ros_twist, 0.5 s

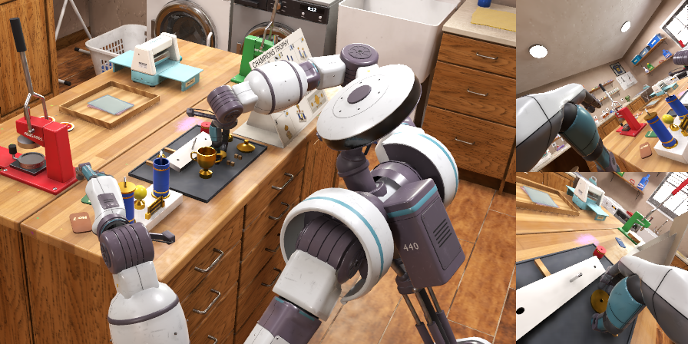R 729 -228 26, 0 0 -100, 51 -86 0, 55, tips 21 21 153, 34 96 155, 9 96 155. L 565 430 222, 69 -31 -66, -60 28 -75, 119, tips 21 14 152, 30 -130 154, 6 -130 154. Base. Camera -403 1302 1081, 47 -73 -51, -81 -58 8

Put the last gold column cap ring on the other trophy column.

right_twist: {linear: {x: 0.000, y: 0.000, z: 0.000}, angular: {x: 0.00, y: 0.00, z: -0.01}}
right_gripper: {position: 0.028}
right_thumb: {thumb_x: 0.001, thumb_y: 0.019, thumb_z: -0.003}
right_index: {index_x: -0.001, index_y: -0.015, index_z: -0.001}
right_middle: {middle_x: 0.000, middle_y: -0.014, middle_z: -0.003}
left_twist: {linear: {x: 0.000, y: 0.000, z: 0.000}, angular: {x: 0.00, y: 0.00, z: 0.00}}
left_gripper: {position: 0.119}
left_thumb: {thumb_x: 0.000, thumb_y: 0.000, thumb_z: 0.000}
left_index: {index_x: 0.000, index_y: 0.000, index_z: 0.000}
left_middle: {middle_x: 0.000, middle_y: 0.000, middle_z: 0.000}
cmd_vel: {linear: {x: 0.000, y: 0.000}, angular: {z: 0.000}}
